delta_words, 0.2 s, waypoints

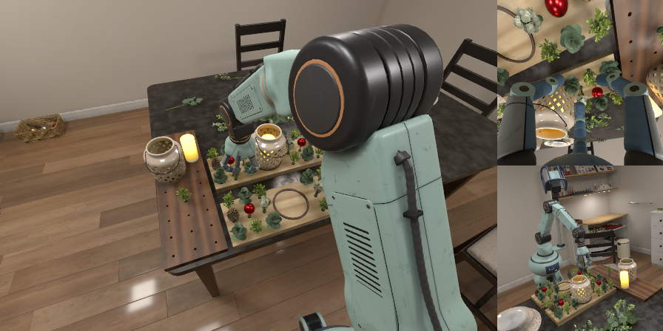R -25 557 504, 0 98 19, -82 -11 56, 56, tips 0 -36 147, 32 18 147, -31 18 147. Base. Head -18 48. Camera 736, 0 74 67, 100 0 0

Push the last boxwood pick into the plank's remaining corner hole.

R left 53 down 1 near 11 tipnear 1 cw 6 close 1i500500500m500500500
